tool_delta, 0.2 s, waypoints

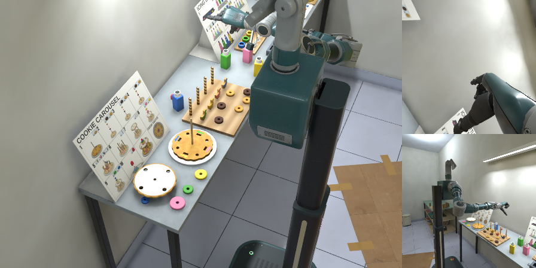R 53 1192 1784, -45 64 63, -80 -60 4, 72, tips 15 -12 123, 15 106 124, 6 44 75, -10 40 66, -22 39 59. Base. Camera 1530, -2 72 70, 100 2 0

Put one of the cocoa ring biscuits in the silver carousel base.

R558444509527550531499t500500500i500500500m500499500r500500501l500500500 B500500500
